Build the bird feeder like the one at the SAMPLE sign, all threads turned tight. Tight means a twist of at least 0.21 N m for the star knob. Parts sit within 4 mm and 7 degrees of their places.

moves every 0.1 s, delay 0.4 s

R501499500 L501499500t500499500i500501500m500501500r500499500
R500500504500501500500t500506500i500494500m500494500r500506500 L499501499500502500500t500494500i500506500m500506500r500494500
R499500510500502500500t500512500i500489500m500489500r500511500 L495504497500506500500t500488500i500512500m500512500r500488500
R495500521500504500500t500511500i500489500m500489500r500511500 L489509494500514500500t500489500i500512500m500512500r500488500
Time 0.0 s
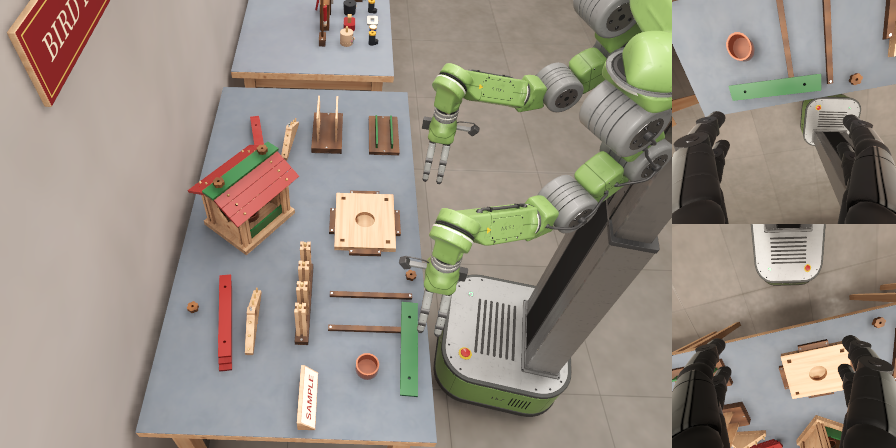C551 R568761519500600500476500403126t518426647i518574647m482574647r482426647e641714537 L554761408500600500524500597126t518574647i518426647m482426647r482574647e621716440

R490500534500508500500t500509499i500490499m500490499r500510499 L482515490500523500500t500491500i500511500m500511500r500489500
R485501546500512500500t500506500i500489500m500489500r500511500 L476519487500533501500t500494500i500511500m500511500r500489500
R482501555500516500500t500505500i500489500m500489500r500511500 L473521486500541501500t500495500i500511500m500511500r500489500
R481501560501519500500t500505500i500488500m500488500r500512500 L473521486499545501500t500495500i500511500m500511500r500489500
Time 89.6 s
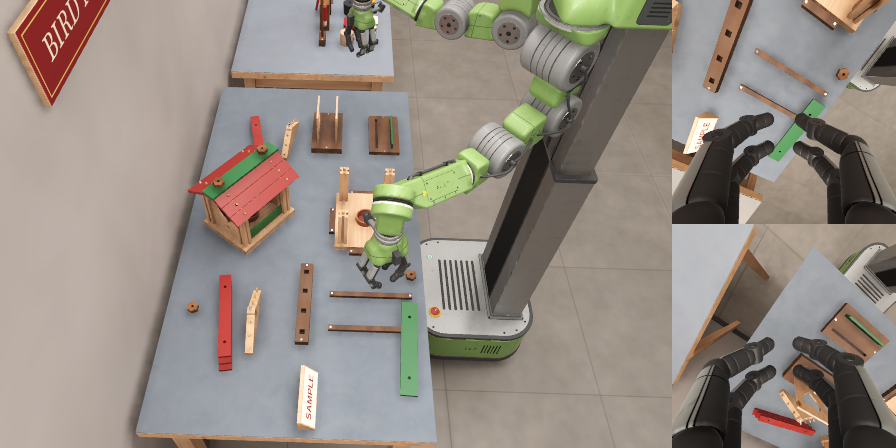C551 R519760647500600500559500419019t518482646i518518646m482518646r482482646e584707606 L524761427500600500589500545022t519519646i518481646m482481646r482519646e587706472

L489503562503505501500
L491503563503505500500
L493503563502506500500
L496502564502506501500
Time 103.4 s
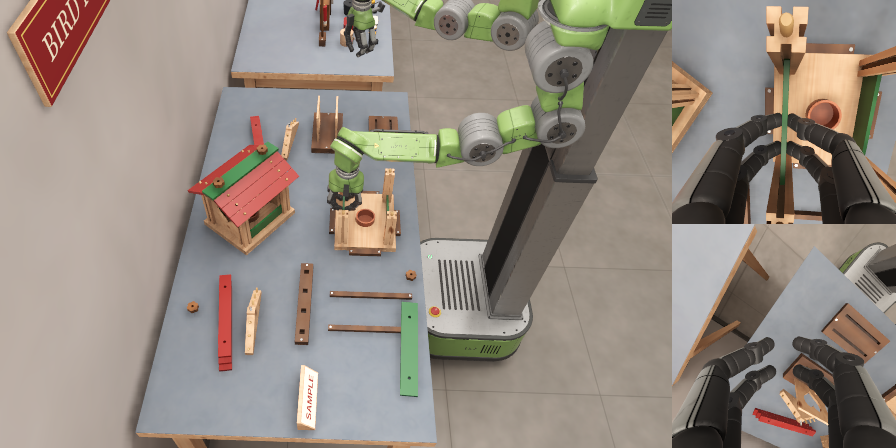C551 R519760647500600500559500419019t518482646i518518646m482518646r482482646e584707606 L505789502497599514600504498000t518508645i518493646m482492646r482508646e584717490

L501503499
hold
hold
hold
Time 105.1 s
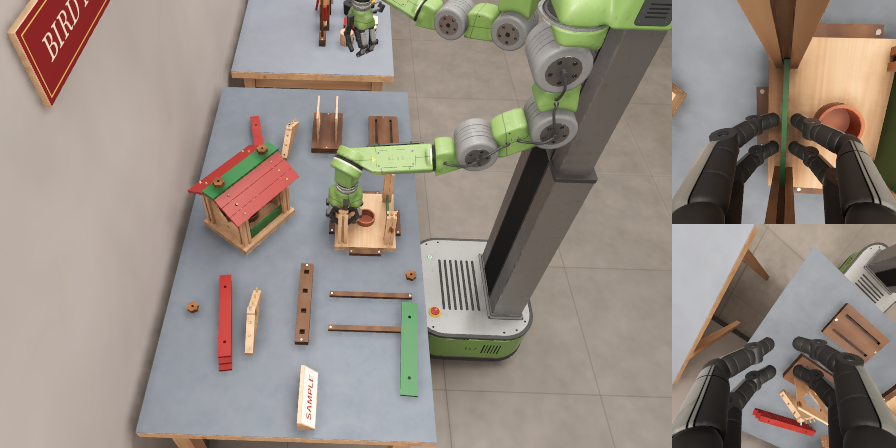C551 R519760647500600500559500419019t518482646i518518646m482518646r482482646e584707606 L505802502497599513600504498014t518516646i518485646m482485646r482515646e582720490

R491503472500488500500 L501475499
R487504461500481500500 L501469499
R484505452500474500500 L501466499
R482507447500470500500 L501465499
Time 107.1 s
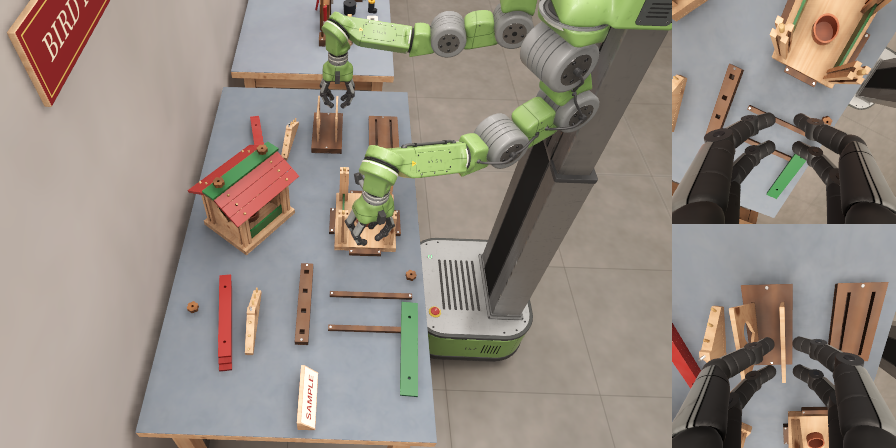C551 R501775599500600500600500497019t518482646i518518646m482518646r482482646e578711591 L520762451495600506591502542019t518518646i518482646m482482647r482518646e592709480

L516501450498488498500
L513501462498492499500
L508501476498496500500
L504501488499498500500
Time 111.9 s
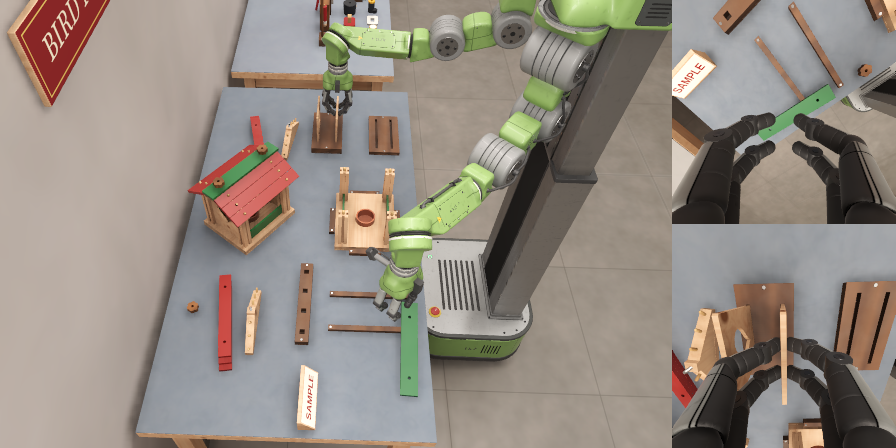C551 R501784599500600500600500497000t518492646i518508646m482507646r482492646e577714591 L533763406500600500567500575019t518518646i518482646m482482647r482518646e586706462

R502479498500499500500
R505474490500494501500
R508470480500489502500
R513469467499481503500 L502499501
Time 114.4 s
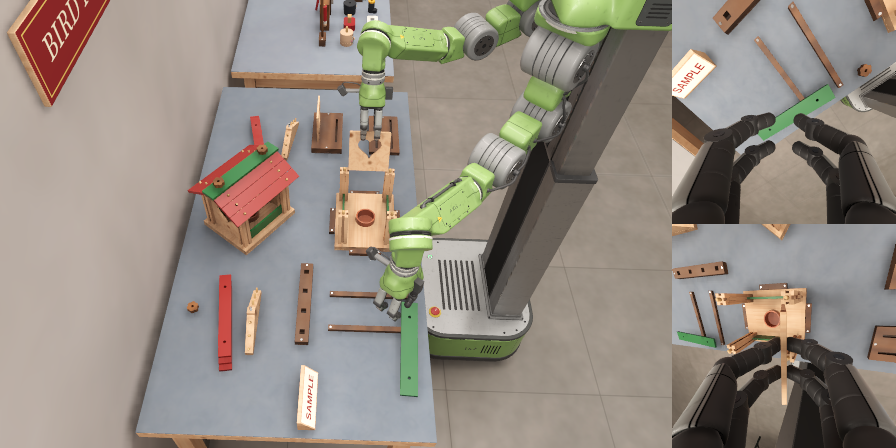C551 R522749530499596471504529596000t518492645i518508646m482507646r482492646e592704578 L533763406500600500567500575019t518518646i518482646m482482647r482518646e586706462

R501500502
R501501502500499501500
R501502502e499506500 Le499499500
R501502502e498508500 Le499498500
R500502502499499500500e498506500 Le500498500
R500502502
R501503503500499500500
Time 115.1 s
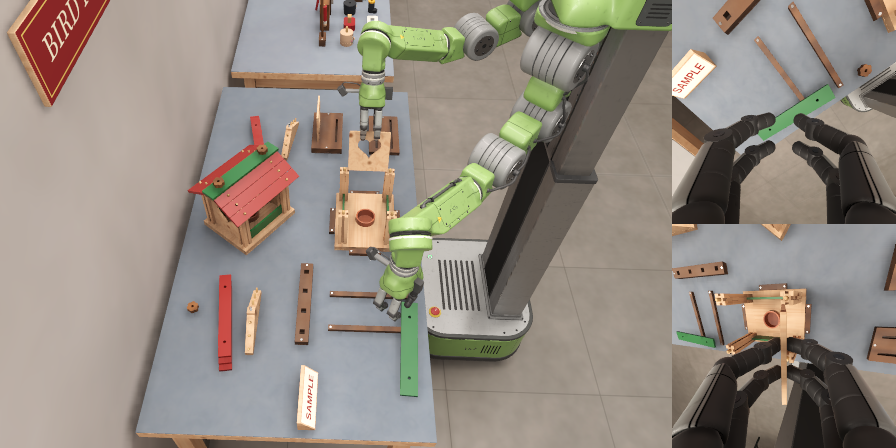C551 R522749530499596471503529596000t518492645i518508646m482507646r482492646e593704578 L533763406500600500567500575019t518518646i518482646m482482647r482518646e586706462

R501502503
R501501503
R501501504
R501501504
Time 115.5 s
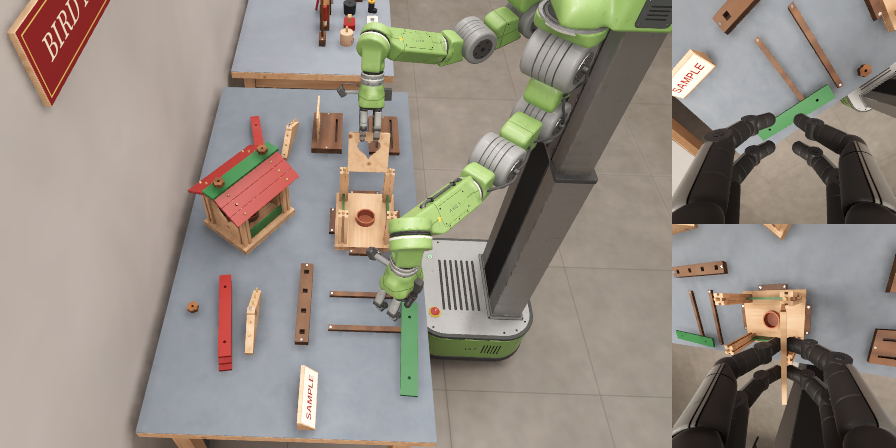C551 R522751531499596470502530596000t518492645i518508646m482507646r482492646e592707578 L533763406500600500567500575019t518518646i518482646m482482647r482518646e586706462

R501501504
R501501502501500500500
R501500498503500501500
R501498496505500501500
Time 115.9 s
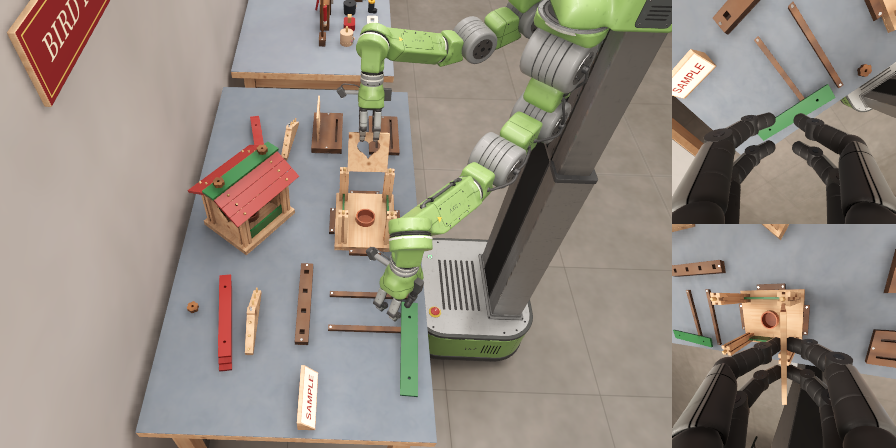C551 R522752532499596471501529596000t518492645i518508646m482507646r482492646e592707578 L533763406500600500567500575019t518518646i518482646m482482647r482518646e586705462

R502498495505500500500
R501499495505500500500
R501499495505500500500
R501499496505500500500
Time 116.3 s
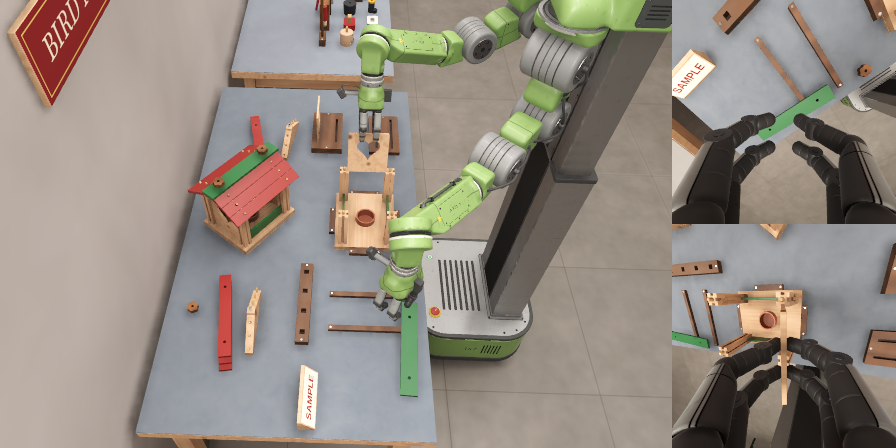C551 R521752532499596474501526596000t518492645i518508646m482507646r482492646e592707578 L533763406500600500567500575019t518518646i518482646m482482647r482518646e586705462

R501499496505500500500
R501499496505500500500
R501500496505500500500
R501501495504500500500
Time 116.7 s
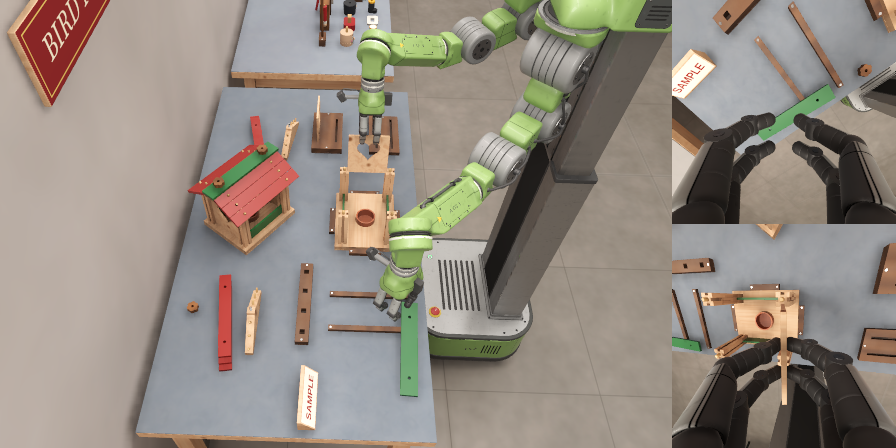C551 R522752529499598481501519598000t518492645i518508646m482507646r482492646e590705575 L533763406500600500567500575019t518518646i518482646m482482647r482518646e586705462

R501501496504500500500
R501501497503500500500i500471482m500472484r500530481
hold
hold
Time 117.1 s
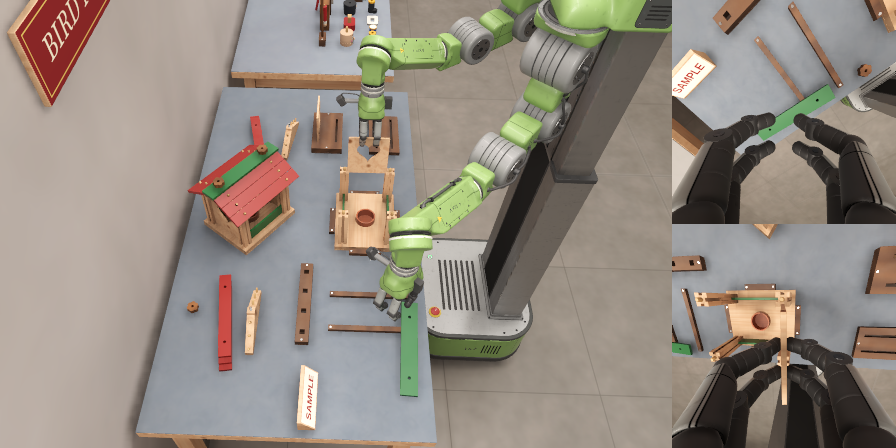C551 R521752527499599489501511599000t518492645i518508646m482507646r482492646e588704572 L533763406500600500567500575019t518518646i518482646m482482647r482518646e586705462

hold
hold
R501500500501500500500
R501503498503500500500
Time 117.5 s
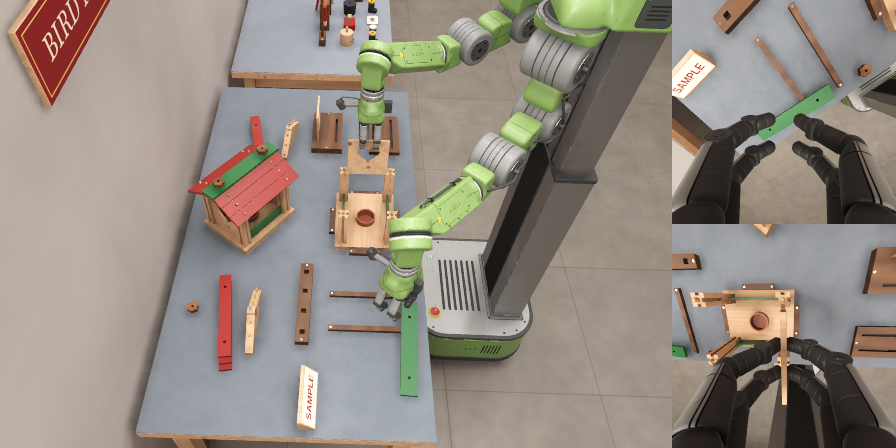C551 R521753526500600492501508600000t518492645i518508646m482507646r482492646e587703570 L533763406500600500567500575019t518518646i518482646m482482647r482518646e586705462

R501509497504500500500
R501516496504500501500
R501525497503500501500
R501532498502500500500
R501536500
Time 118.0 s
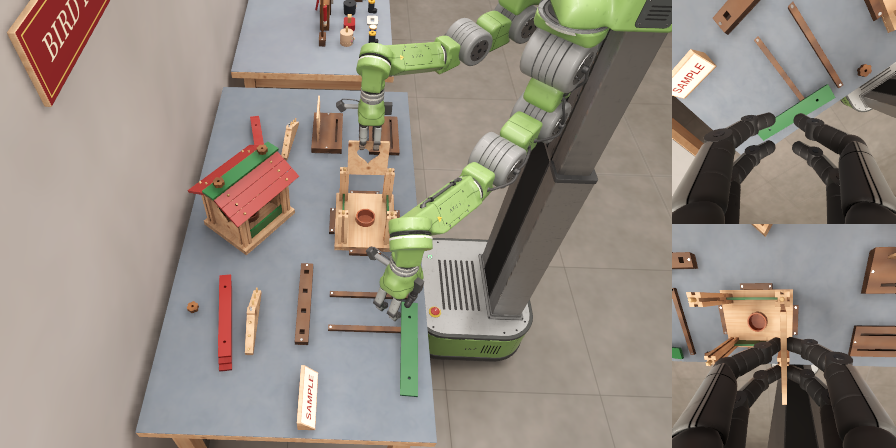C551 R521754525500600495501505600000t518492645i518508646m482507646r482492646e586703570 L533763406500600500567500575019t518518646i518482646m482482647r482518646e586705462

R501536501
R501531500500500501500
R501524500
R501516501e500512500 Le499499499
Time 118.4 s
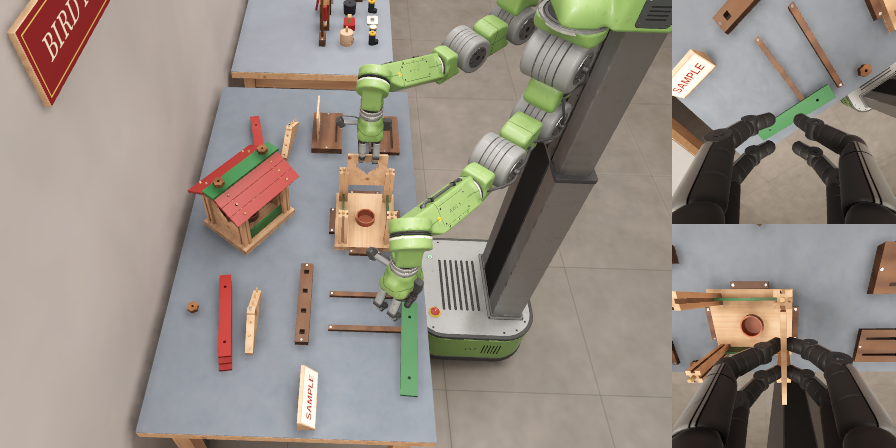C551 R521766524500600500501500600000t518492645i518508646m482507646r482492646e585707567 L533763406500600500567500575019t518518646i518482646m482482647r482518646e586705462

R501508501
R501503501
hold
hold
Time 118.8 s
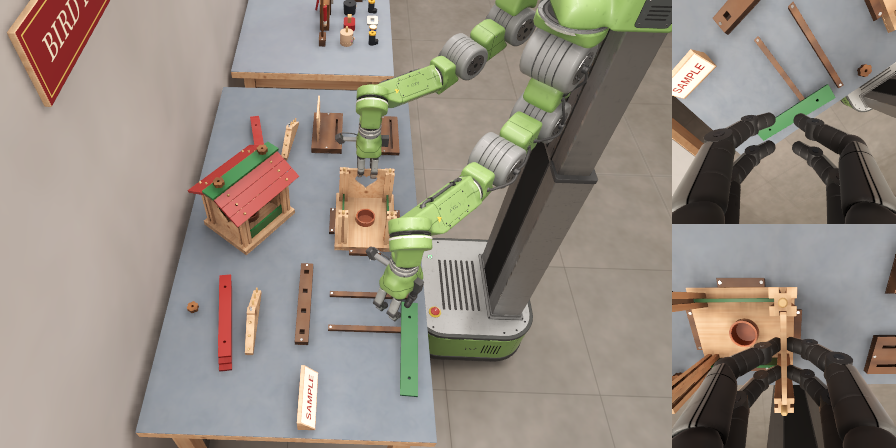C551 R521779523500600501501499600000t518492645i518508646m482507646r482492646e585712567 L533763406500600500567500575019t518518646i518482646m482482647r482518646e586705462

Rt500515492i500477487m500478489r500523487
R501500501500501500500t500505498i500492497m500492497r500509497
Rt500499500i500501500m500501500r500499500
R501501502500500500500t500499500m500501500r500499500
Rt500499500i500502500m500501500r500499500
Rt500498500i500502500m500502500r500498500
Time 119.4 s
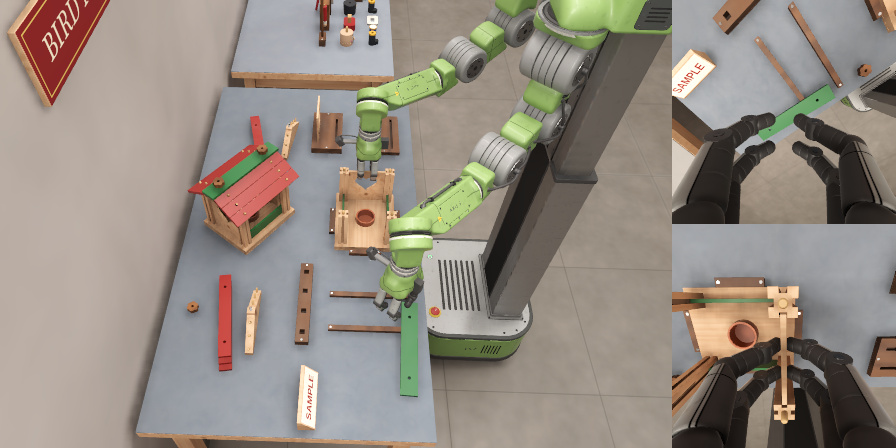C551 R521780523499600500501500600000t518492645i518508646m482508646r482492646e585715567 L533763406500600500567500575019t518518646i518482646m482482647r482518646e586705462

Rt500494500i500506500m500506500r500494500
Rt500493500i500507500m500508500r500493500
hold
hold
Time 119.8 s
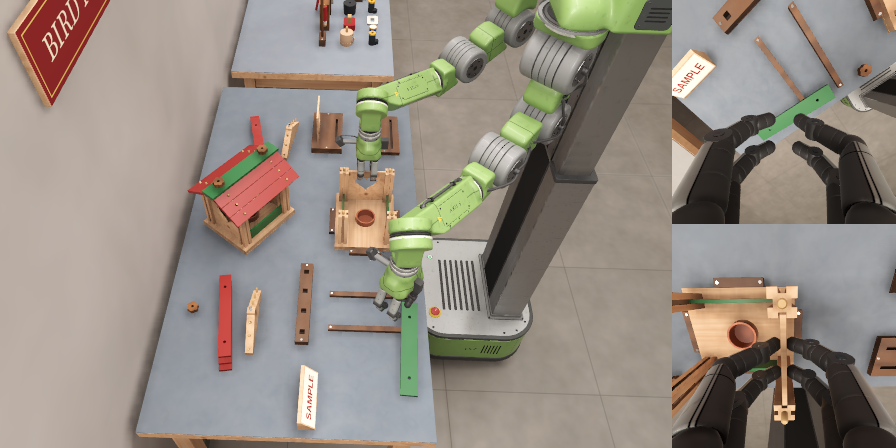C551 R521781524500600500502500600004t518490646i518510646m482510646r482490646e585715567 L533763406500600500567500575019t518518646i518482646m482482647r482518646e586705462

R502493500 L505499498500499500500t500507500i500493500m500493500r500506500
R501487501 L511499495500498500500r500507500
R499481504500501500500 L521499488500495500500
R497477510500504500500 L531499481500491500500i500497500m500497500
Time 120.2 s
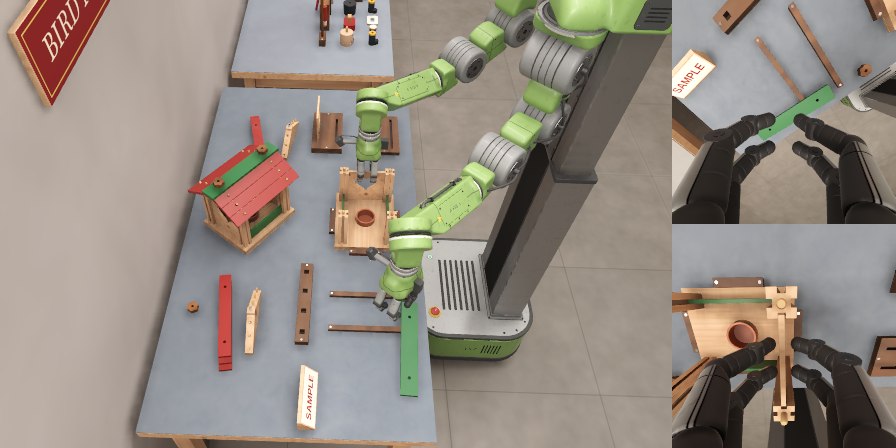C551 R521781524500600500502500600017t518483646i518516646m482517646r482483646e585715567 L533763406500600500567500575019t518518646i518482646m482482647r482518646e586705462

R492477521500509500500 L541499476500487500500
R487481532500515500500 L546499473500485500500
R480486544500523500500 L543499475499486500500t500500501
R475492552500529500500 L535498479499489499500
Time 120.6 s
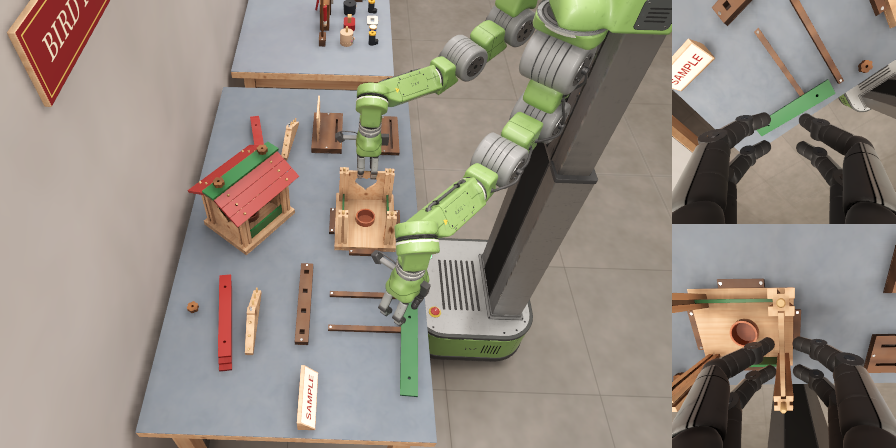C551 R521776524500600500502500600019t518482646i518518646m482518646r482482646e585713567 L537763403500600500564500577032t518524646i518476646m482476647r482524647e587705462

R473497556500534499500 L524499486500493499500
R473498558500538499500 L514499492
R473499558500540500500 L507500498499499500500
R474500557501540501500
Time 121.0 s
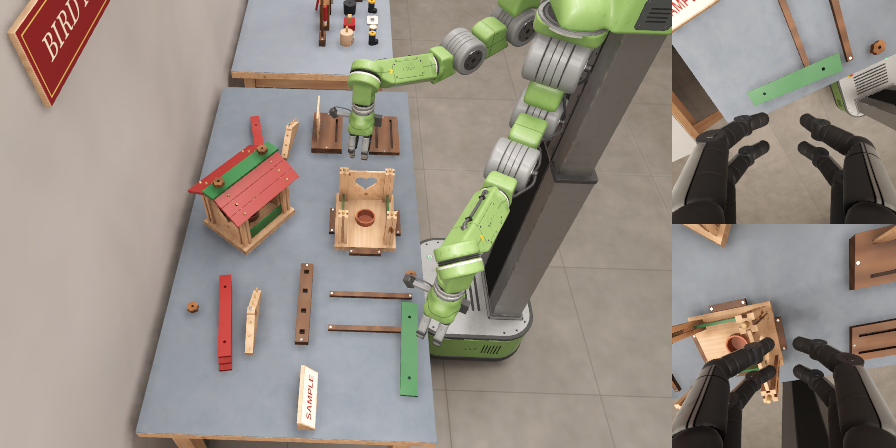C551 R515768537499600500525500597019t518482646i518518646m482518646r482482646e584711572 L555763391499600500547500588033t518525646i518475646m482475647r482525647e593705458

R474500557501539501500
R474500556500537500500 L501499501
R475504554500533500500
R477508550501528501500
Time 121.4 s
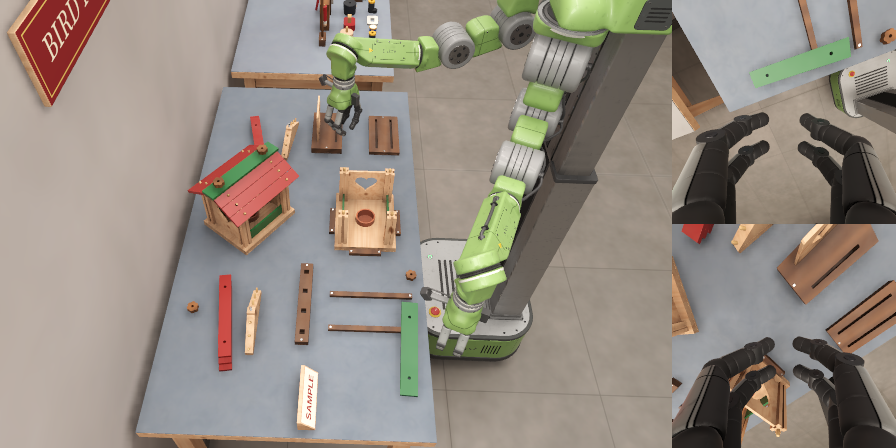C551 R503767562501600499573500569019t518482646i518518646m482518646r482482646e578711579 L562763387500600500541500591033t518525647i518475646m482475647r482525647e595705456

R482512540501520501500
R488515528501512501500
R494515515501506501500
R498511506
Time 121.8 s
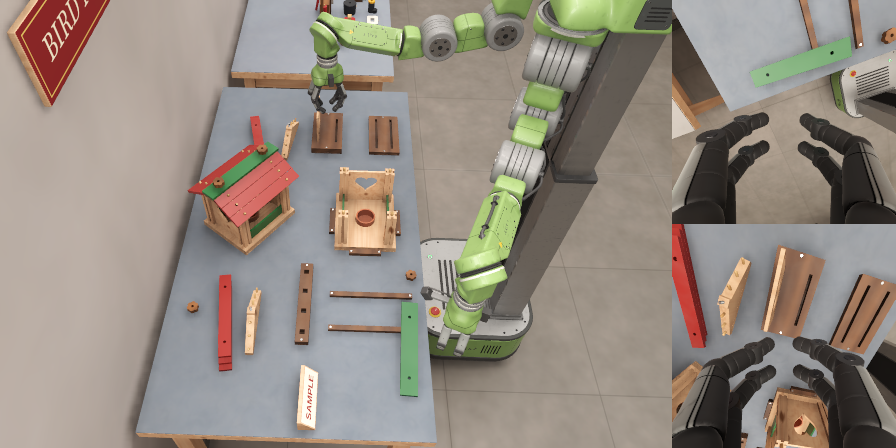C551 R492768586501600499598500520019t518482646i518518646m482518646r482482646e568711587 L562763387500600500541500591033t518525647i518475646m482475647r482525647e595705457

R501506502
R501502500500500500500
hold
hold
